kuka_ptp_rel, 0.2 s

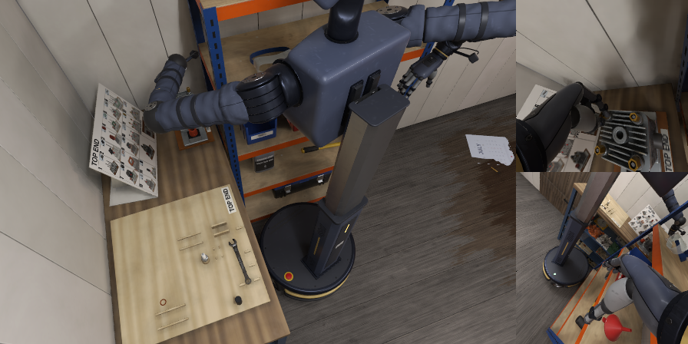R joints 72 143 -118 115 124 -70 -132, 16 -468 242, 0 0 -100, 13 99 0, 96, tips 15 -12 123, 21 106 124, 4 106 125, -13 107 122, -28 104 102. L joints 59 41 -74 81 35 -62 64, 652 268 193, 0 1 -100, -96 -27 0, 0, tips 3 -38 124, 23 -43 120, 7 -45 69, -10 -42 62, -21 -40 56. Torso joints 930. Base. Camera -420 559 1135, 47 -30 -83, -58 -81 -4

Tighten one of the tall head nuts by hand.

R: PTP_REL {A1 0.07, A2 0.30, A3 -0.18, A4 -0.21, A5 0.02, A6 -0.17, A7 -0.54}
L: PTP_REL {A1 -0.08, A2 0.36, A3 0.02, A4 0.83, A5 -0.24, A6 -0.30, A7 0.39}
L: GRIP(5.6)
L: SET_thumb({thumb_x 9.1, thumb_y 6.4, thumb_z 0.1})
L: SET_index({index_x -7.5, index_y -6.2, index_z -0.4})
